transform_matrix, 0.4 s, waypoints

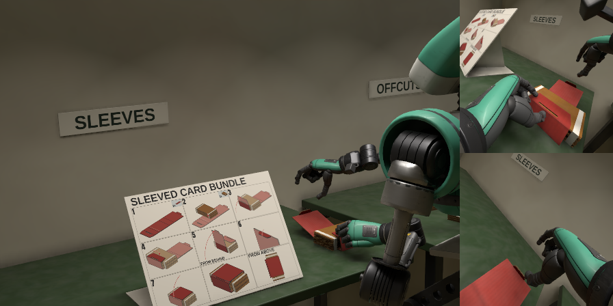R 606 -42 143, 49 18 -85, 78 35 52, 45, tips 15 6 122, 15 88 123, 6 44 74, -10 40 66, -22 39 59. L 418 -3 45, 80 -35 -49, -52 -81 -28, 22, tips 15 -21 124, 15 -74 125, 6 -44 74, -10 -40 66, -21 -39 59. Base. Camera -623 1305 634, 75 -63 -20, -65 -76 -4
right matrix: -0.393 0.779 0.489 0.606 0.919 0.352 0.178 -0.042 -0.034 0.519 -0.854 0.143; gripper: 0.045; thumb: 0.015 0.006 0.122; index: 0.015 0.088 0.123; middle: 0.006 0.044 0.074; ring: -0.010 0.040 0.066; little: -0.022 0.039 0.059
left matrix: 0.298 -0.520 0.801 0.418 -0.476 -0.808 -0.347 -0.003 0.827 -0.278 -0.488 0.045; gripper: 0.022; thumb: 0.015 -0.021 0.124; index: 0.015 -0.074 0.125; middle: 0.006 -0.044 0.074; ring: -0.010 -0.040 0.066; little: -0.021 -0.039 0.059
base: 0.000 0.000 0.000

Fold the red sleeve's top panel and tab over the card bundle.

right matrix: -0.508 0.821 0.261 0.657 0.861 0.493 0.127 -0.035 -0.024 0.289 -0.957 0.119; gripper: 0.046; thumb: 0.015 0.005 0.122; little: -0.021 0.039 0.059
left matrix: 0.328 -0.520 0.788 0.419 -0.470 -0.814 -0.341 -0.003 0.819 -0.258 -0.512 0.032; gripper: 0.008; thumb: 0.017 -0.023 0.124; index: 0.013 -0.060 0.122; ring: -0.010 -0.040 0.065
